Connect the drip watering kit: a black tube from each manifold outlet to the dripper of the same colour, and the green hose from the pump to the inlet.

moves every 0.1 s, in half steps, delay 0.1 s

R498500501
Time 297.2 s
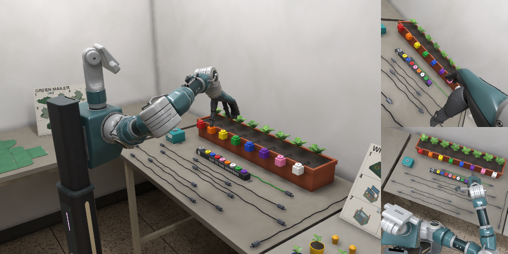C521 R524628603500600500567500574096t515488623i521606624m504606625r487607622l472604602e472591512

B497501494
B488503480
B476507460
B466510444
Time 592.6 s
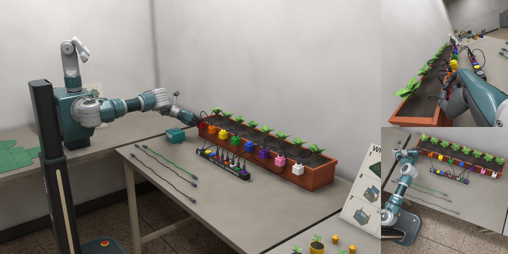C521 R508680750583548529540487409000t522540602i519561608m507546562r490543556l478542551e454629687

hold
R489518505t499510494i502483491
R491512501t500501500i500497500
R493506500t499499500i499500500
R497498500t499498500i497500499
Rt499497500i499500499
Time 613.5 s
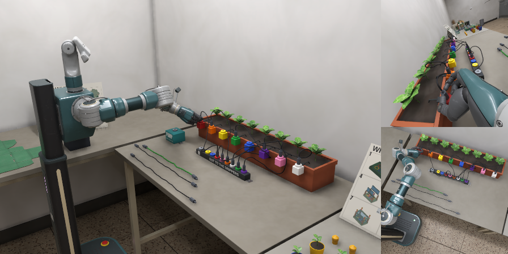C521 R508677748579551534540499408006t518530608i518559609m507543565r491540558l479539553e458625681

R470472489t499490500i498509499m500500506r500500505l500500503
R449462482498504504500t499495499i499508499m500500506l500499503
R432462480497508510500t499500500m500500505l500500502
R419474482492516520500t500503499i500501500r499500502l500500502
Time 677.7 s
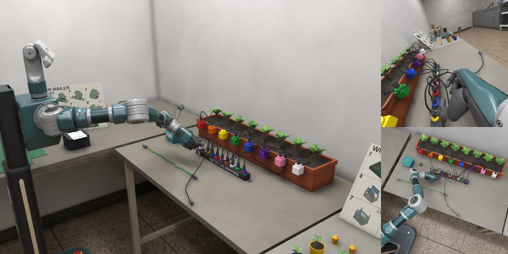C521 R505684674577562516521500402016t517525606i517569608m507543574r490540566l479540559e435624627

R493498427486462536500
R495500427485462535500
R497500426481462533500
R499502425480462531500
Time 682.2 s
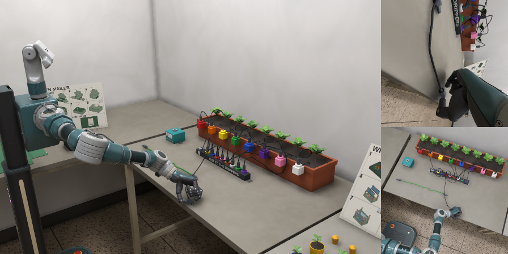C521 R491709580523574437594502535016t517525606i517569608m507543574r490540566l478539559e405630551

hold
hold
R497500500t500503500i500498500
R499500498t501505500i501495500
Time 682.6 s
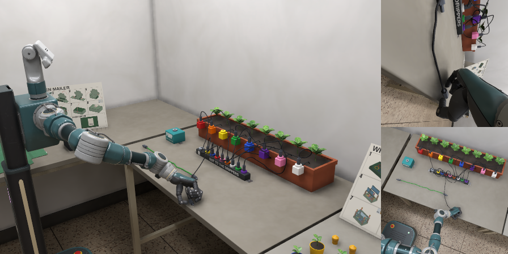C521 R491710580523574437593501536016t517525606i517569607m507543574r490540566l478539559e406630552

hold
Ri501496500
Ri500496501
Rt500501500i500496501
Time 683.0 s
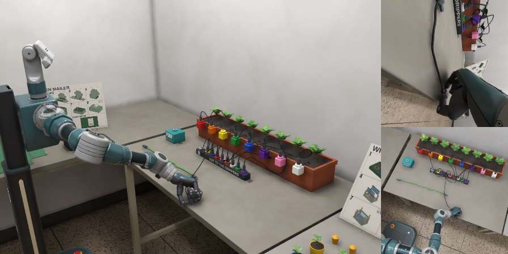C521 R492710580523574437593501536009t517529606i518564607m507543574r490540566l478539559e406630552

Rt500502500i500496500
Rt500503500i501495500
Rt500504500i501495500
R494500499i500495500
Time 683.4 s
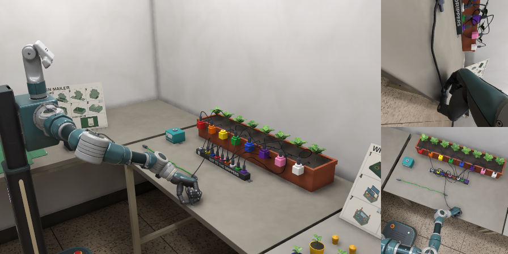C521 R492710580523574437593501536005t517531606i518560608m507543574r490540566l478539559e406630552

Rt501509496i501492496m500500499r500500499l501500499
Rt503518489i504483488m500500497r500500497l501500497
Rt504525482i506477481
Rt503524484i505478483m500500497r500500497
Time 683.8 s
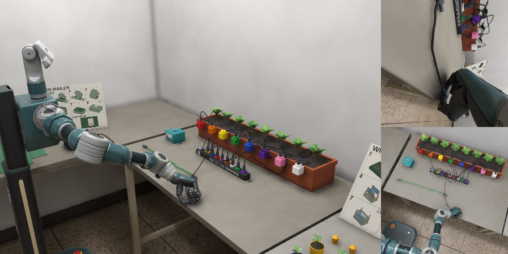C521 R492710579523574437593501536002t518534606i518558607m507544572r490540564l479539557e406630552

R498490501t503525484i505477483m500500497r500500497l501501498
R498480501t502521488i505478486m500500497l501501498
R498466501m500500497r500500497l500500498
R497460500t501517490i504481488m500500497r500500497l500500498
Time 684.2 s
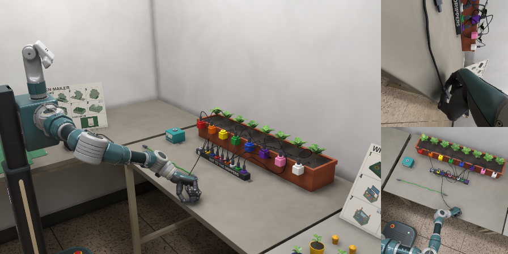C521 R492708579523574437593502536000t519536605i518558608m507544569r490540561l479540555e405630551

R497470500t500513493i503485491m500500497l500500498
Rt500510495i503488493m500500497r500501497l500501498
Rm500500497l500501498
hold
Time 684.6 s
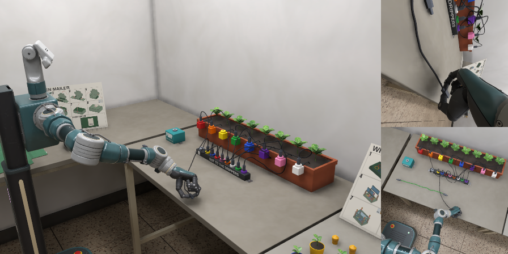C521 R492703579523574437593502536001t518535606i524558608m507544565r490541558l479540552e403630550

hold
R499482508t503511494m500501499r499501499l500501499
R502464520504504502500
R509446537513512505500
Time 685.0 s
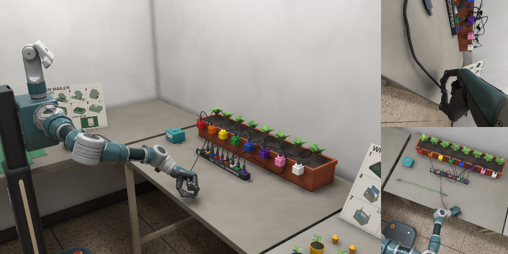C521 R492701580523574437593502536000t516535606i527556607m507544563r490541556l478542551e403630550

R514438551522518507500t505511494i494489493r500502499
R520430569530524508500
R522430583535530507500
R524432590537532508500i502489493
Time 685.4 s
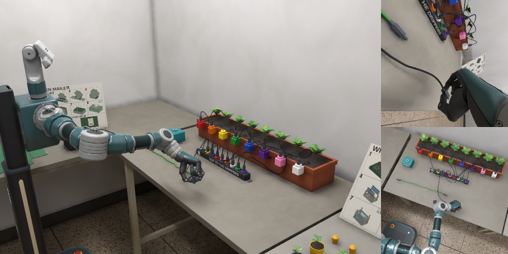C521 R495690592511585448597501523001t519534606i518558608m507545563r490543555l478542550e408628553

R526438592536530506500
R525442595537530504500
R525448598537530501500
R525452598538530498500
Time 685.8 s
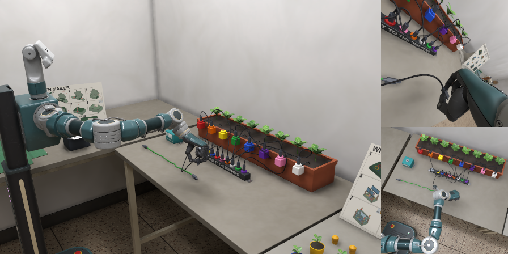C521 R501678611499596471600501501002t520534606i518558607m507545563r490543555l478542550e418623564

R526456599537530496500
R524460600537530496500
R524462603537528494500
R524466603536528492500
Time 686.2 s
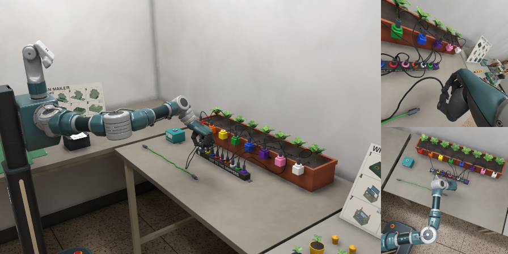C521 R507670632498600496598501480002t520534606i518558607m507545563r490543555l478542550e425619576

R524472603536530489500
R522478604535530487500
R522482604534530486500
R522486607533528484500
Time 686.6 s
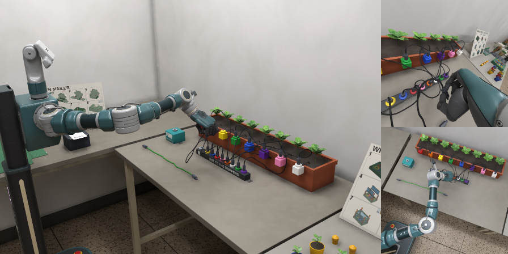C521 R513665654508598520592501461002t520534606i518558607m507545563r490543555l478542550e431618589

R523490609533530481500t500511495
R521494610532530480500
R523500609531530478500
R523506609530530476500
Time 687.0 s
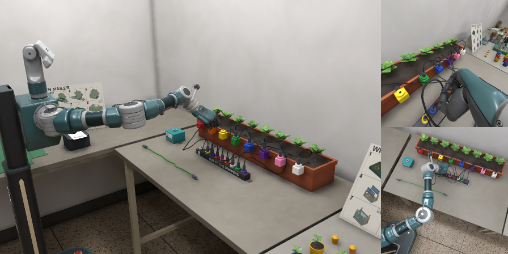C521 R520663677526589537582500443002t520534606i518557607m507545563r490543555l478542550e435620604

R524512608530530476500t500513493i503488493
R525520602527528476500t500516492i503485491
R527528594524526476500t501518490i504483489
R524534576518520480500t501521488i504481487
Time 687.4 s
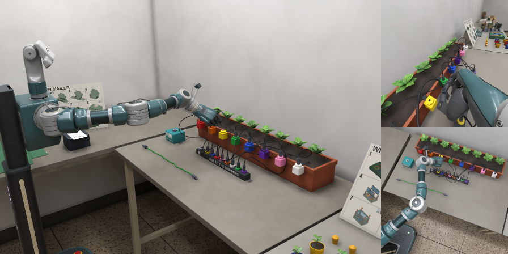C521 R527666698548575546569500428001t519534606i518557607m507545563r490543555l478542550e435624625

R522536555511514488500t502523485i505479484
R517532532505508494500t502525483i506477482
R510526515
R502512503t501523485i505478484
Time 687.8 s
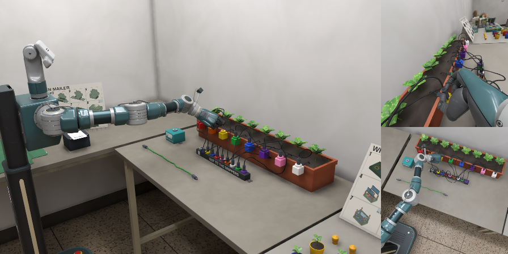C521 R532672709557568546563500422001t520535606i518558607m507545563r490543555l478542550e431632645

R497502500t500519488i504481487m500501499
Rt500515492i504485490m500501498r500501498l500501499
R496498501t499510495i502488493r500501499
hold
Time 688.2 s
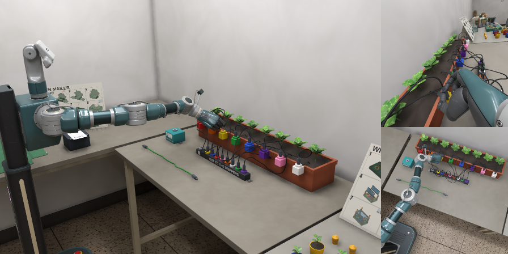C521 R533674709557567546563500422002t520535606i518558607m507546561r490544555l478543550e430633648

Rt499511494m500500501r500500501l500499501
hold
hold
R493496497500500493500
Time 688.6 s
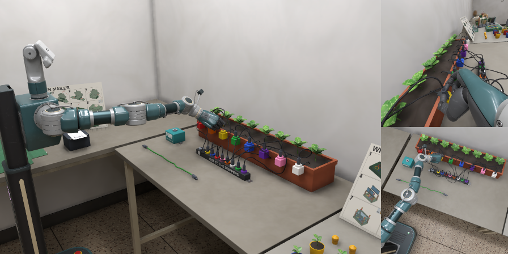C521 R533674709557568546563500422002t519534606i518558608m507546562r490544555l477542550e430633648

R493496497500500486500
R490498497499500478500
R490498500500500476500e502500489
R488498501500498476500e504496495
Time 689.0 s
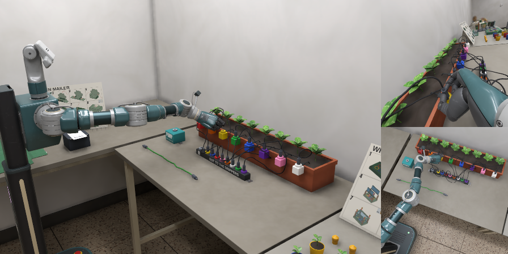C521 R532673709564561546562493422002t519534606i518558608m507546562r490544555l477542550e431634645

R490496500499498478500e500492497
R492498499500498483500e499494498
R495498496499498488500
R496498498500498493500
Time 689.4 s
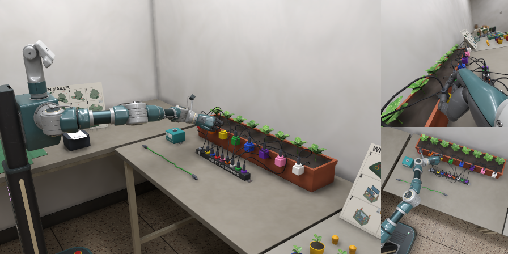C521 R531673709571552547562484423002t519534606i518558608m507546562r490544555l477542550e432632643

hold
R496498501
hold
hold
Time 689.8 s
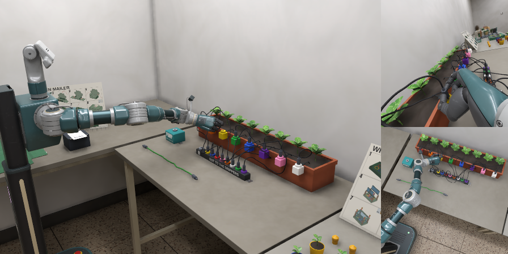C521 R531673709572551547562483424002t519534606i518558608m507546562r490544555l477542550e432632643

hold
hold
R496498498
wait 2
R496498501
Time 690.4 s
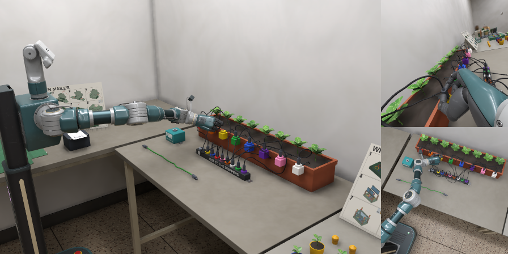C521 R531673708572551547562483424002t519534606i518558608m507546562r490544555l477542550e432631643

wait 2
R502500499501502502500
R506502498502502503500
R510506498503500505500
R513506498503500505500
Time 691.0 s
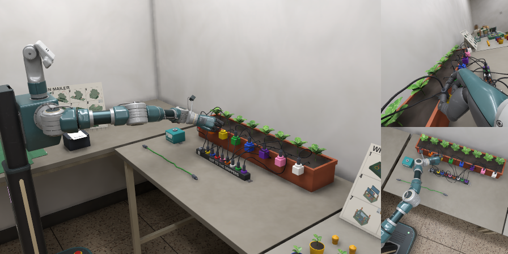C521 R533673708572551547562484423002t519534606i518558608m507546562r490544555l477542550e432632644

R512504496505500504500
R507504500505500504500
R506506498
R504508499
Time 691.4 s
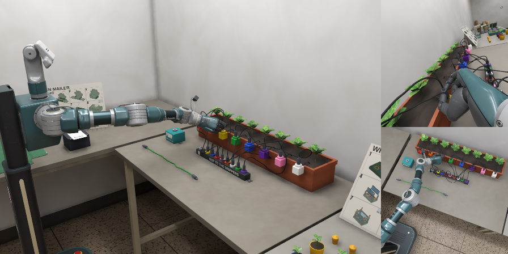C521 R535675708570552549562489423002t519534606i518558608m507546562r490544555l477542550e431634645

R499510498
R494510499
R493512500
R492514503t499514493i503485490r500499500
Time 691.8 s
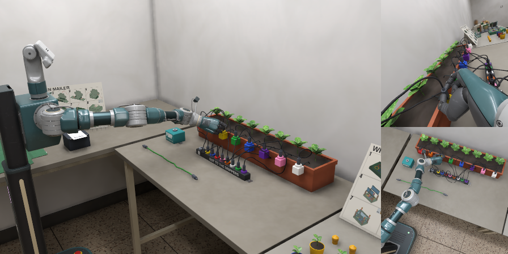C521 R536676708570552549562489423002t519534606i519558607m507546562r490544555l477542550e430635647

Rt500516491i504483488
R493510505498500501500t500519489i504481486l501500500
R495510503t501521487i505479484
Rt501523485i505477482
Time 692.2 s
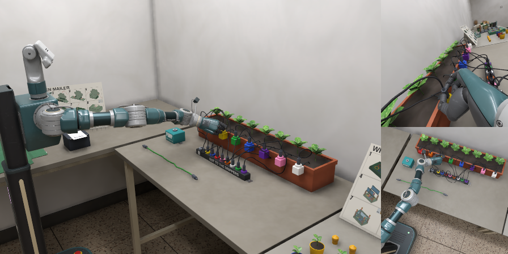C521 R536677708570552548562488422002t519535606i519558607m507546562r490543556l478542550e430636648

Rt502524484i506476481
R492510503
R491516504
R489524505
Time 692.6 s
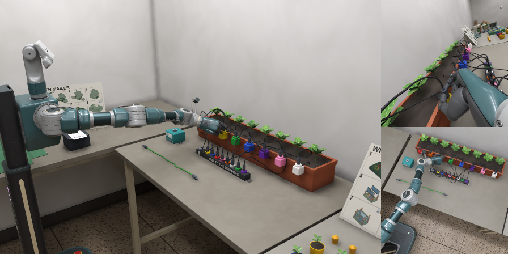C521 R536677708570552548562488422001t519535605i519558607m507546562r490543556l478542550e430637648

R487530506
R487534509
R485538510t501524484i506476482
R486538512
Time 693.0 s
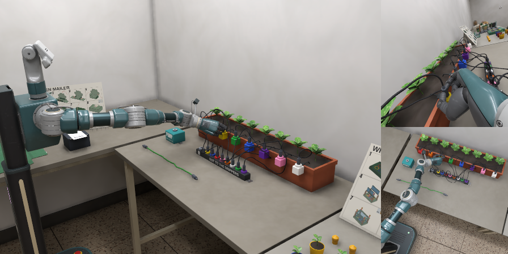C521 R536679708571551548562488422000t522537604i518559608m507546562r490543556l478542550e429638649

hold
R487528509
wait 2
R490520507
R491512504
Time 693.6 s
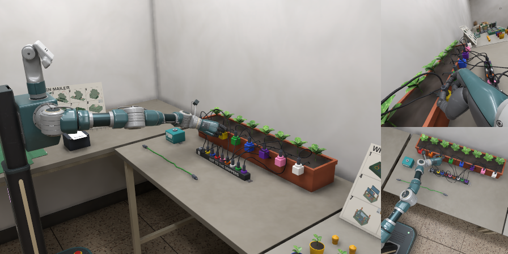C521 R536680708571552548562487422000t523538604i518560608m507546562r490543556l478542550e428639650

R494504502
R496496501
hold
hold
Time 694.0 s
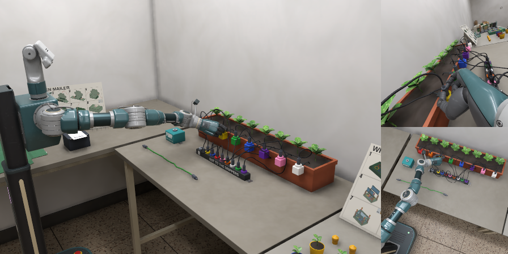C521 R536680708570553548562488423000t522538604i518560608m507546562r490543556l478542550e429638649

hold
Rt499511494i503485492
Rt500500499i500499500
Rt500499500i500501500
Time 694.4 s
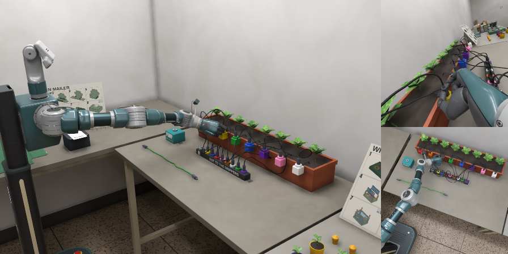C521 R536679708570552548562488423000t522538604i518560609m507546562r490543556l478542550e429638649

R496502501t500499500
Rt500498500i500501499
R494498499t500497500i500502499
R486484490500502500500t498490502i499508499m500499504r500499504l500499503
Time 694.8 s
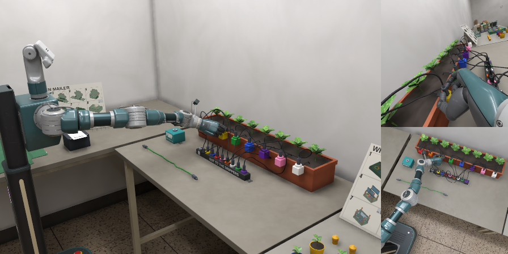C521 R536680709570552549562489423003t522536604i518562609m507546562r490543556l478542550e429638649

R475470481498504501500t497490503i499508499m500499506
R459458466496508505500t496492503i499507499r500498507l501498506
R443458457492512510500t497497501i500501500m500500506r500499504l500499503
R427460449490520517500t498499499m500500505r500500504e514442451
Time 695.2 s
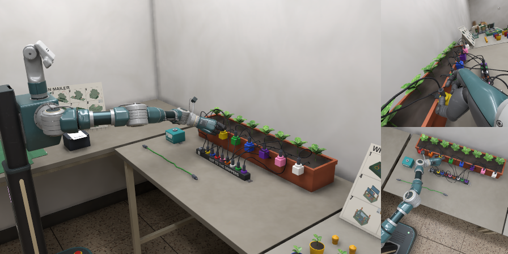C521 R531676705570554546560489421016t519526607i517571608m507544567r490541560l478540554e432632641

R417464441486528522500i500498500m500499505r500500502l501499503e507446458
R410470438485532528500r500500502
R409476437486534529500i500499500m500499502r500500502
R413482439487536531500r500500502l500500502
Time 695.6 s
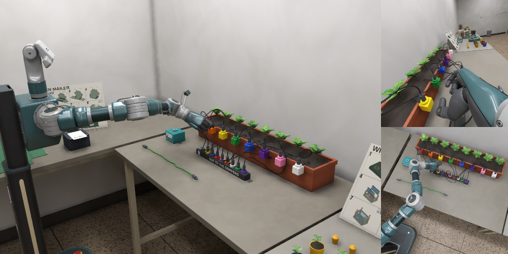C521 R516669693569567530548490413016t517525606i517570608m507544573r490541564l479539558e435621630

R418486443489536532500r500499501
R429492452491532529500r500499501
R442494460493526525500
R458496471495518518500
